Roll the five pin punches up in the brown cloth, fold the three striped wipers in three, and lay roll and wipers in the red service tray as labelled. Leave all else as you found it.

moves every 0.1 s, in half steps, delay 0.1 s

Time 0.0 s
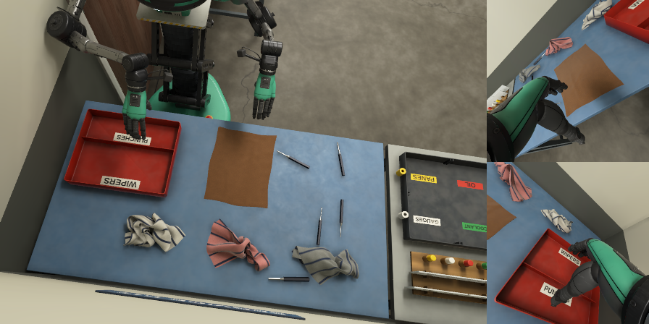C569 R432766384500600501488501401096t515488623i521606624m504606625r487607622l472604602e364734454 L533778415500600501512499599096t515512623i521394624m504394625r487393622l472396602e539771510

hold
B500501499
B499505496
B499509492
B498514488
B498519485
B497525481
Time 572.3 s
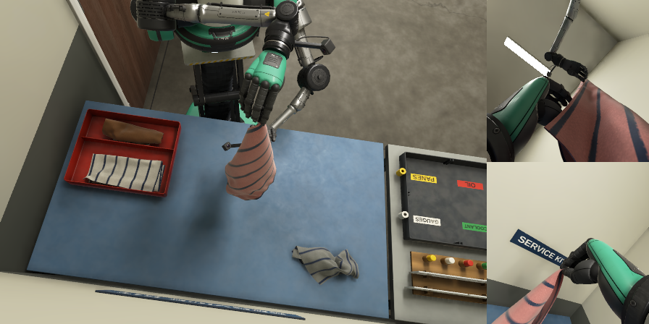C569 R521660333479574437476433429000t514546624i522552626m504549625r487547622l473549609e457660407 L527723343508441420505581441018t515469624i521437625m504436625r488437621l472435610e581749426

L500504500t500497500i500504500r500504500l500505500
Lt500496500i500504500m500504500
L501502498t500495500i500504500m500505500r500504500l500505500
L501502498i500504500r500504500l500506500
L501504498t500496500i500504500m500505500r500504500l500506500
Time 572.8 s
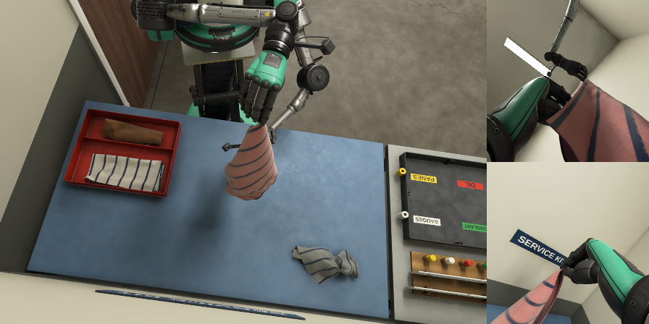C569 R521660333479574437476433429000t514546624i522552626m504549625r487547622l473549609e457660407 L527724343508441420506581441007t515465624i521443625m504442625r488443621l472442610e580750426

Lt500495500i500505500m500505500r500504500l500506499
Li500505500m500505500r500504500l501505499
Lt499495500i500505499m500505500r500504500
Lt500493499i500507498m500506499r500504500
Lt500493499i500505498m500503499r500504500
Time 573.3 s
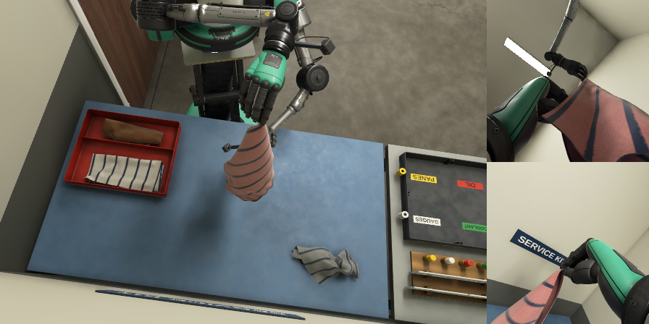C569 R521660333479574437476433429000t514546624i522551626m504549625r487547622l473549609e457660407 L527725343508441420506581441000t515462625i521447626m504449626r488449621l473450609e580750426

Lt501488496i499507498m500503498
Lt502480493i498511496m500505497
Lt503476490i498514494m501507496
hold
hold
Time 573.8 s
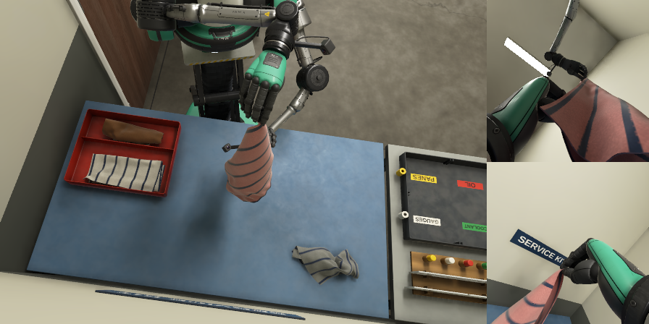C569 R521660333479574437476433429000t514546624i522551626m504549625r487547622l473549609e457660407 L527725343508441420506581441000t514459625i523448626m504449626r488453621l473451609e580750426

hold
hold
hold
hold
hold
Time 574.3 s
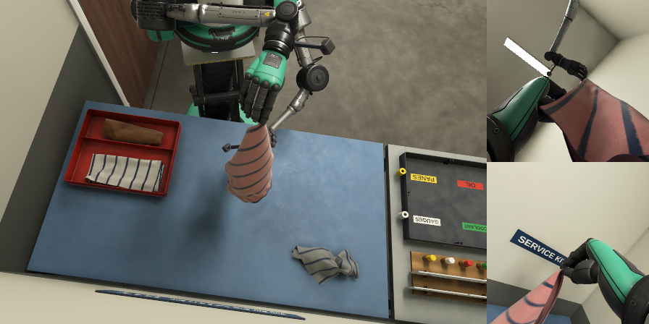C569 R521660333479574437476433429000t514546624i522551626m504549625r487547622l473549609e457660407 L527725343508441420506581441000t515458625i524448626m505449626r488453621l473451609e580750426

hold
hold
L501498504502502501500
L504496508502504501500
L507496515504508499500
L512494521506512500500
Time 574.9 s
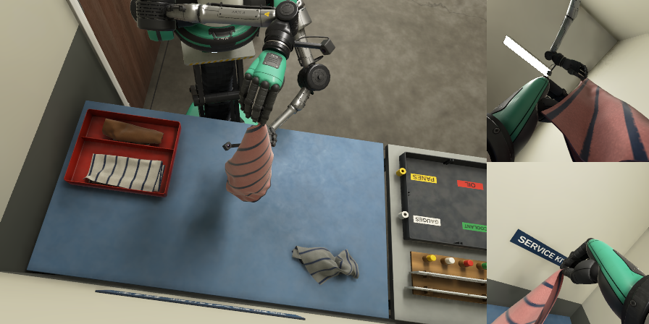C569 R521660333479574437476433429000t514546624i522552626m504549625r487547622l473549609e457660407 L527724344507442419505581442000t515458625i524448626m505449626r488453621l473451609e581750426

L515494522506514500500
L517492523506514500500
L517492523506512500500
L518492521506512500500
L519492519504514499500
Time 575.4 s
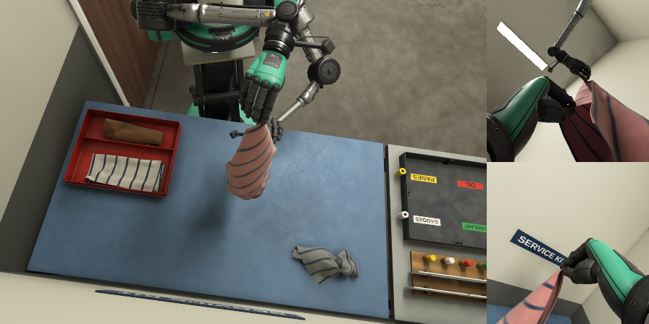C569 R521660333479574437476433429000t514546624i522551626m504549625r487547622l473549609e457660407 L531723349498447415498585447000t515458625i524448626m505449626r488453621l473451609e591748432

L519490519505514498500
L521490520507512498500
L521492518506512500500
L522492516504514499500
L522490516505514498500e531474521
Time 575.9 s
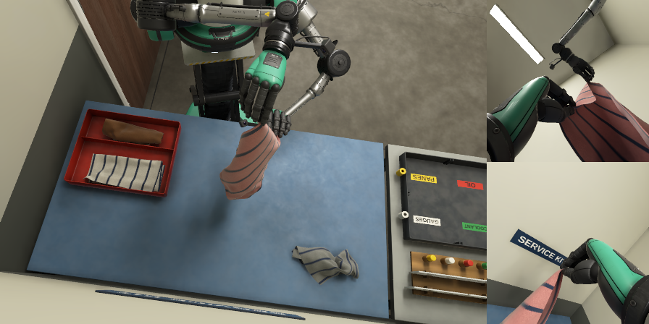C569 R521660333479574437476433429000t514546624i522551626m504549625r487547622l473549609e457660407 L536721354487452413493588453000t515458625i524448626m505449626r488453621l473451609e599744438

L522490516505512498500
L523490514504510499500
L518494510504508499500
L511494506503506499500
hold
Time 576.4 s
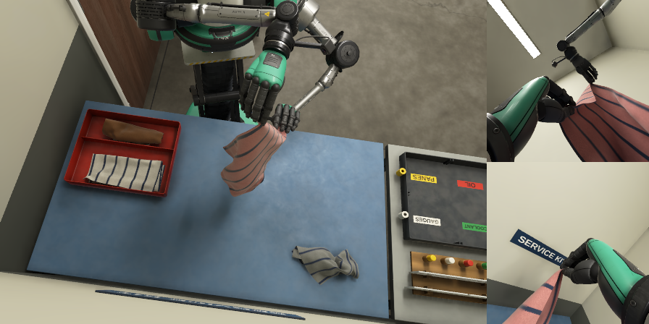C569 R521660333479574437476433429000t514546624i522551626m504549625r487547622l473549609e457660407 L541719357478456413489590458000t515458625i524448626m505449626r488453621l473451609e606739444

L502498501
hold
hold
hold
hold
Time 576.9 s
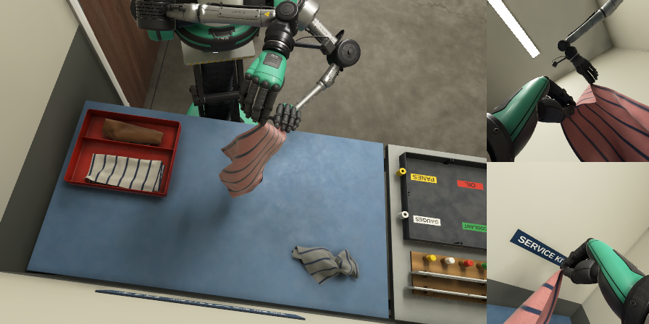C569 R521660333479574437476433429000t514546624i522551626m504549625r487547622l473549609e457660407 L541719357477456413489590458000t515458625i524448626m505449626r488453621l473451609e607738445

hold
hold
hold
hold
hold
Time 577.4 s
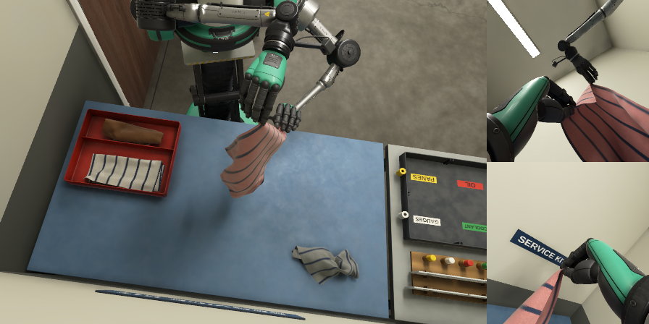C569 R521660333479574437476433429000t514546624i522551626m504549625r487547622l473549609e457660407 L541719357477456413489590458000t515458625i524448626m505449626r488453621l473451609e607738445

hold
hold
hold
hold
hold
hold
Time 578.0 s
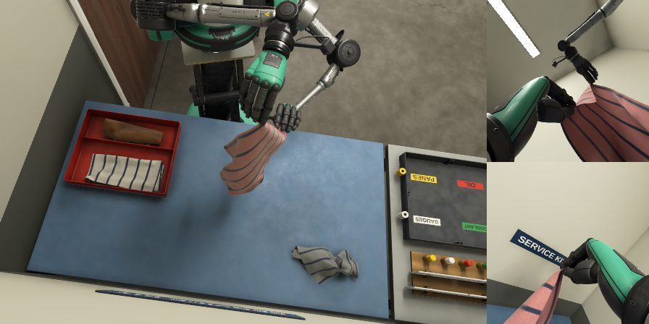C569 R521660333479574437476433429000t514546624i522551626m504549625r487547622l473549609e457660407 L541719357477456413489590458000t515458625i524448626m505449626r488453621l473451609e607738445

hold
hold
hold
hold
hold
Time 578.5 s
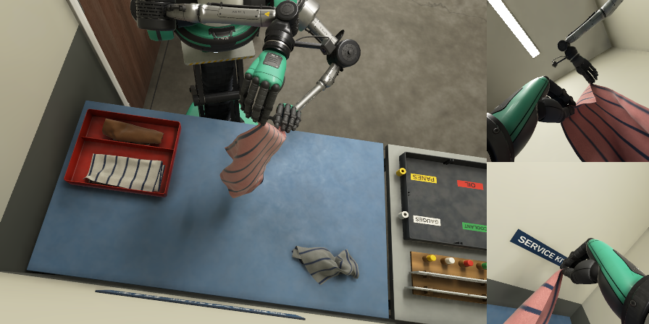C569 R521660333479574437476433429000t514546624i522551626m504549625r487547622l473549609e457660407 L541719357477456413489590458000t515458625i524448626m505449626r488453621l473451609e607738445

hold
hold
hold
hold
hold
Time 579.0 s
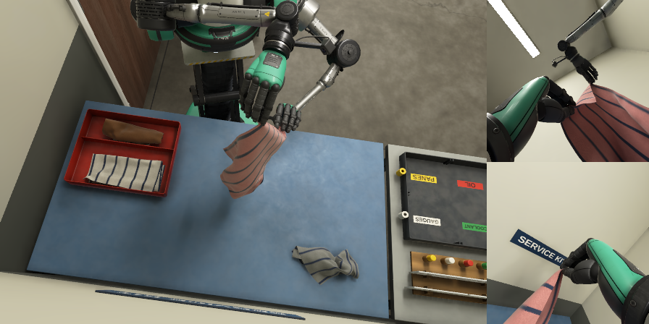C569 R521660333479574437476433429000t514546624i522551626m504549625r487547622l473549609e457660407 L541719357477456413489590458000t515458625i524448626m505449626r488453621l473451609e607738445

hold
hold
hold
hold
hold
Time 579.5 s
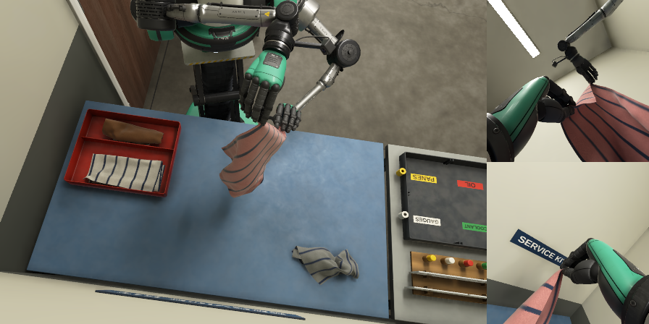C569 R521660333479574437476433429000t514546624i522551626m504549625r487547622l473549609e457660407 L541719357477456413489590458000t515458625i524448626m505449626r488453621l473451609e607738445

hold
hold
hold
hold
hold
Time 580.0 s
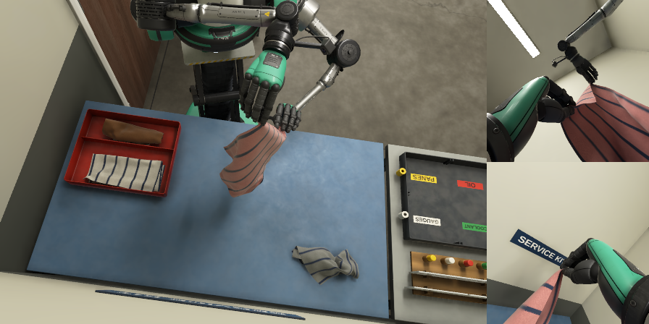C569 R521660333479574437476433429000t514546624i522551626m504549625r487547622l473549609e457660407 L541719357477456413489590458000t515458625i524448626m505449626r488453621l473451609e607738445

hold
hold
hold
hold
hold
Le497514508
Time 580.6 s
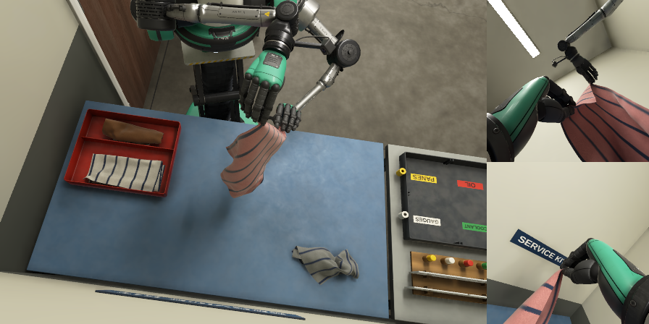C569 R521660333479574437476433429000t514546624i522551626m504549625r487547622l473549609e457660407 L541719357477456413489590458000t515458625i524448626m505449626r488453621l473451609e607738445

Le494532517
Le490542522
Le488544523
Le486544523
Le483544524
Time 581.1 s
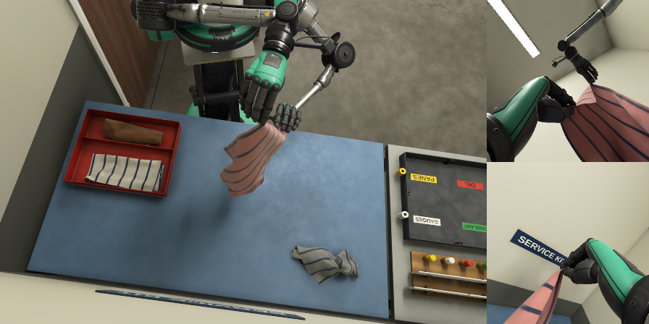C569 R521660333479574437476433429000t514546624i522551626m504549625r487547622l473549609e457660407 L541719357478456413489590458000t515458625i524448626m505449626r488453621l473451609e605746449

Le481542525
R499502497 L501502498502500501500
R496508492500498500500 L501506496506500500500e496512511
R493518483503494499500 L503510491514500496500e506502513
R490528475504492499500 L503514484521498495500e512496515
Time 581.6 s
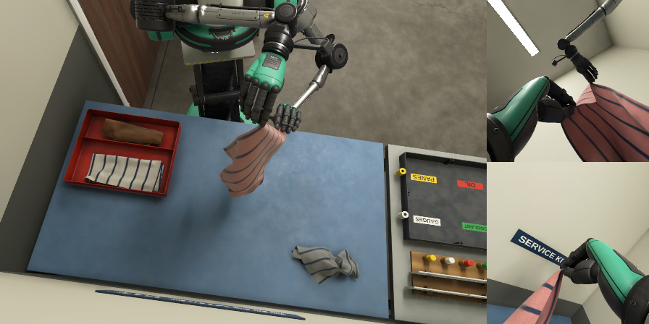C569 R521661332479575437477433429000t514546624i522551626m504549625r487547622l473549609e457661406 L541720357477459412489591461000t515458625i524448626m505449626r488453621l473451609e602754454

R487534470504490499500 L505518480525498494500
R488538468504488499500 L505522480527498495500
R488540468505488498500 L507524481528498493500
R487540470505488498500 L507524479528498493500
R488542473505490498500 L507526479528498493500
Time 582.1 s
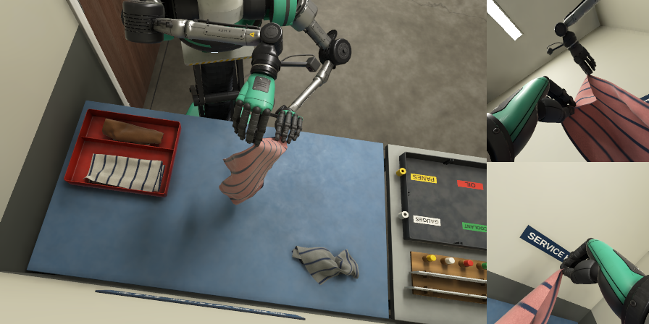C569 R518671324486578438484437424000t514546624i522551626m504549625r487547622l473549609e450665401 L543726351477482404495598483000t515458625i524448626m505448626r488453621l473451609e605752457

R488542473504490499500e471514486 L507526479528498493500e505500515
R490544475504488499500e473514486 L507528479528498493500
R489544477507488498500e470516488 L507528479528496493500
R490546480507488498500 L507530479525498494500
R490546480504488499500 L509532480523500495500
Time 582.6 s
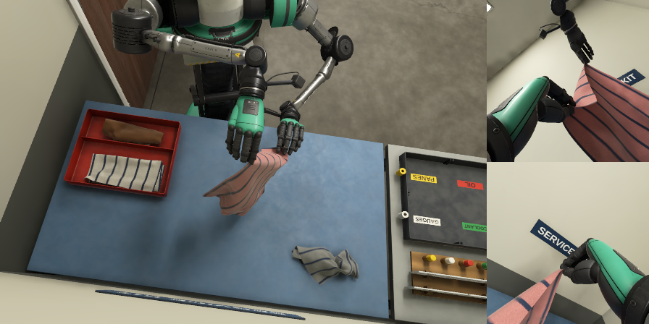C569 R516682318493581442491441420000t514546624i522551626m504549625r487547622l473549609e442669397 L545735346479508403501600507000t515458625i524448626m505448626r488453621l473451609e607751461

R491548478504488499500 L512536477521502495500
R493550478506488500500 L512538477519502494500
R493552478506488500500 L513540475519500494500
R492552480506488502500e478520490 L513540475521500495500
R492554480504486501500e475520491 L513542475521500495500
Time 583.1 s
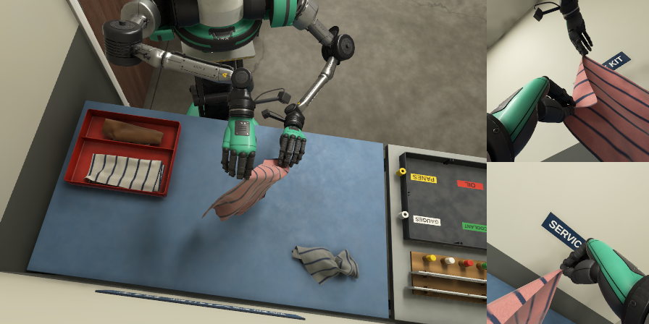C569 R514696312499584445500445416000t514546623i522551626m504549625r487547622l473549609e436675393 L548745340478526406506597525000t515458625i524448626m505448626r488453621l473451609e608750460

R493552483504486499500e475522491 L512542477520502497500
R493556483506488500500e478528490 L512544479520502497500
R493554485506488500500e482524492 L512542479521500495500
R492556487506488500500e479524493 L511544481521500495500
R491554488504488499500e479522495 L508542484521500495500
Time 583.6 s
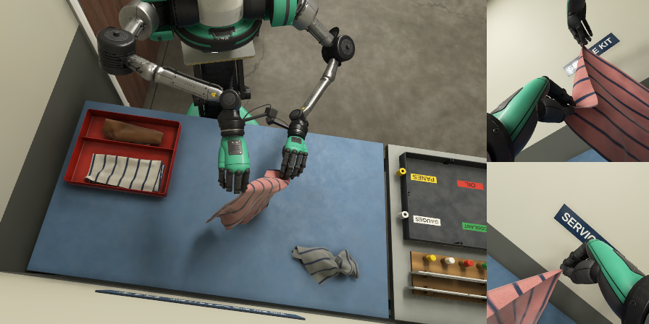C569 R513710308505586450510449414000t514546623i522551626m504549625r487547622l473549609e430681391 L551757334479544413510590543000t515457624i524447626m505448626r488453621l473451609e607749458

R493554491504488499500 L506542489521502495500
R493554495506488500500 L505542493519502494500
R492552499506488500500 L504542495517504493500
R490550503506488502500 L503540499515506495500
R490550505506488502500 L501542503515508495500
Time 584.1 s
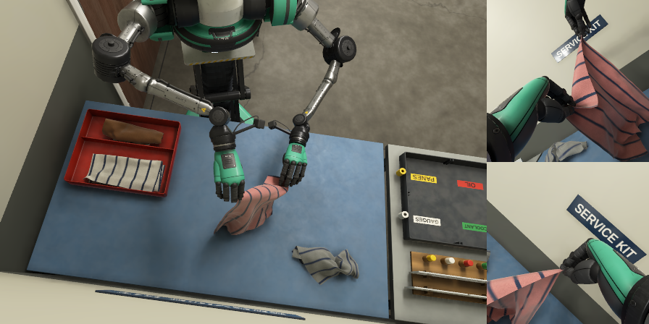C569 R511725307510589455519454413000t514546623i522551626m504549625r487547622l473549609e425688389 L552769332479559422516581557000t515457624i524447626m505448626r488453621l473451609e607747456

R490552509508488503500e481516500 L501540504515510495500
R489552513508488503500e480512502 L502540505515510495500
R488552515508488503500 L502540507513510494500
R486554516506490502500 L504540508513510494500
R485552518506490502500 L503540510513510494500
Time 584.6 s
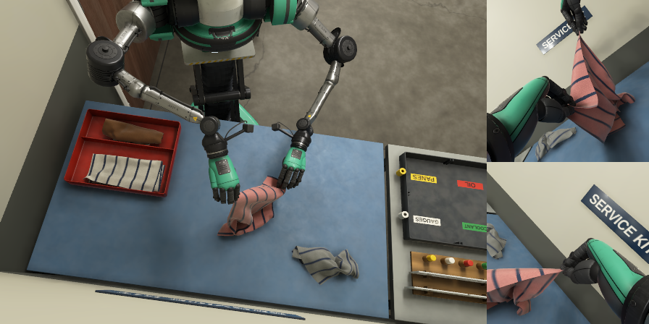C569 R508738310512592462530460413000t513546623i522551626m504550625r487547622l473549609e420692389 L552780334476569432524573564000t515457624i524447626m505448626r488453621l473451609e608746455

R486552521508488503500 L503538510515508495500
R486550523508488503500 L502538513515510495500
R486550523508488503500e479514505 L504536512513510494500
R486550523508488503500e480512508 L504538514513510494500
R488548523506488502500e481510506 L502536513513510494500
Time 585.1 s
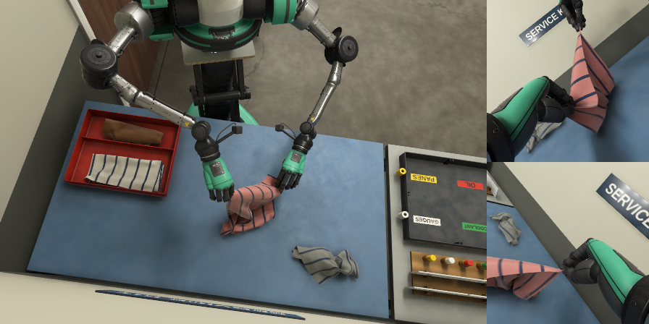C569 R505752316514594468539466415000t513547623i522551626m504550625r487547622l473549609e414697390 L553791337474578443534563570000t515457624i524447626m505448627r488453621l473451609e608745454

R488548523506490502500 L502534511512512496500
R486546527508490503500 L501532515510516495500
R485548531508490503500 L501534522508518494500
R486544535508490503500 L500530525508520494500
R485544537507490505500 L496530528508522494500
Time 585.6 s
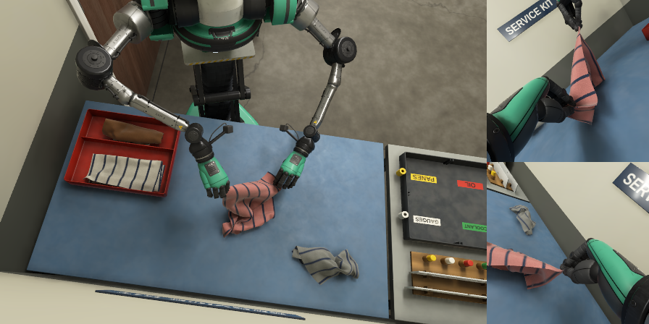C569 R501765323514596475548471417000t513547623i522551626m504550625r487547622l473549609e409701391 L553800342470584454546555570000t515457624i524447626m505448627r488453621l473451609e607746454

R487544536507490505500 L495528526506522494500
R489544532507490505500e490506505 L496528524506522494500
R492546523507490505500e497504501 L498528516506522494500
R494548511505490504500 L499528508506524496500
R497550503505492504500 L500526500505522498500
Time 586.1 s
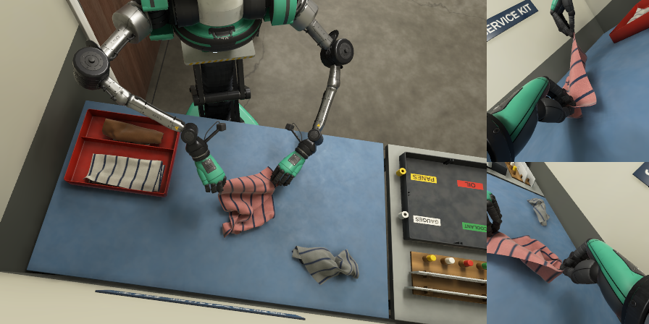C569 R498776331512598482556478420000t513547623i522551626m504550625r487547622l473549609e406704393 L552807348466588466562548562000t515457624i524447626m505448627r488453621l473451609e606749454

R499552497505494504500 L499526496503522499500
R500542494506496502500 L501518492500518500500
R500528494 L500512494500512500500
R501514496500498500500 L499506496500506500500
hold
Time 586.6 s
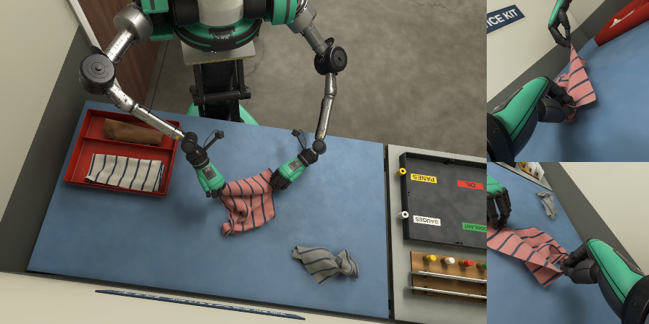C569 R498787330511598486560482422000t513547623i522551626m504550625r487547622l473549609e409708391 L552813347462588473571547552000t514457624i524447626m505448627r488453621l473451609e599752448

hold
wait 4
L498498499t503482492i496513495m500508496r500499500
L497498497t502489496i497508497m500505497r500497500l499498501
L495498496501502498500t501503499i498497499m500496498r500493500l499492501
L495498496t501502500i499500499m500498499l499495500
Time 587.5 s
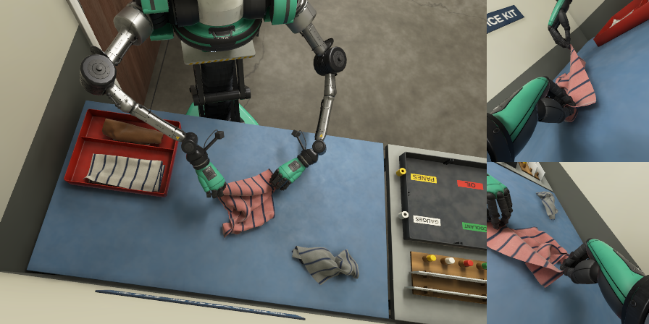C569 R498787330511598486560482422000t513547623i522551626m504550625r487547622l473549609e409708391 L551812347462588472571547552000t514457624i522447626m504448626r488451621l472449609e599752447

L495498496t502508500i499494499m500493499r500490500l500491500
L495498496i499496499m500496500r500495500l501495500
L495498496498500499500t501510500i499492500m500493500r500492500l500493500
L497498497t500505500i500495500l500494500e498508499
L499498497
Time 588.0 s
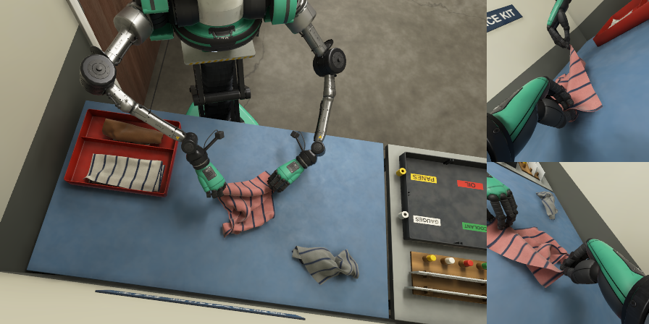C569 R498787330511598486560482422000t513547623i522551626m504550625r487547622l473549609e409708391 L550812346462589473572547551010t515466624i521441625m504441625r488441621l472439609e598752446

hold
hold
hold
hold
L499500504
L498500506500498500500
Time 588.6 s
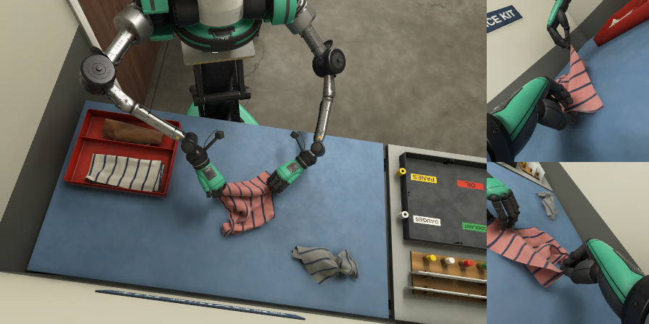C569 R498787330511598486560482422000t513547623i522551626m504550625r487547622l473549609e409709391 L550812346462588472572547551016t515469624i521438625m504438625r488437621l472435609e598753446

L497500509503494499500
L496502511503492499500
L495502515501492498500
L495502515500492500500
L495500515502492501500
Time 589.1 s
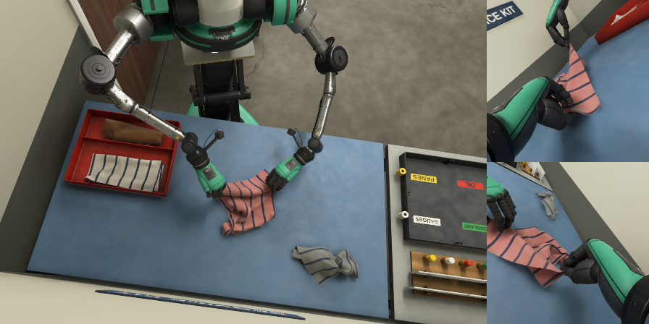C569 R498787330511598486560482422000t513547623i522551626m504550625r487547622l473549609e409709391 L549813348465589471570545556016t515469624i521438625m504438625r488437621l472435609e601752449

L495502515503492499500
L495502515501492498500
L495502515500492500500
L496500511500494500500
L495500507502496501500
